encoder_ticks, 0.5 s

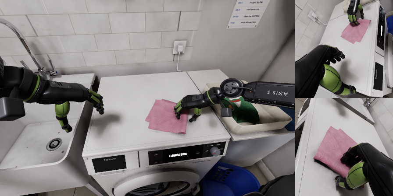R joints -28 101 12 117 -60 35 139, 396 -300 867, 4 8 -100, 60 80 9, 40, tips 15 19 124, 21 74 125, 4 74 125, -13 75 122, -28 77 109. L joints 104 49 -80 122 100 -66 14, 378 72 1027, 1 0 -100, -45 89 0, 79, tips 15 0 124, 21 -94 126, 4 -94 126, -13 -95 122, -27 -92 108. Torso joints 341. Base. Head -18 42. Camera 100 -26 1317, 71 -23 -67, -31 -95 0
1733,3199,2180,3376,1365,2443,3631,40,15,19,124,21,74,125,4,74,125,-13,75,122,-28,77,109,3228,2602,1137,3438,3185,1300,2208,79,15,0,124,21,-94,126,4,-94,126,-13,-95,122,-27,-92,108,341,0,0,2048,1843,2525

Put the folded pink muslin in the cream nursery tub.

1713,3204,2187,3377,1370,2426,3623,24,16,30,122,21,68,124,4,71,124,-13,69,122,-28,70,109,3228,2602,1137,3437,3185,1300,2207,79,15,0,125,21,-94,126,4,-94,126,-12,-95,122,-28,-96,106,341,0,0,2048,1842,2525
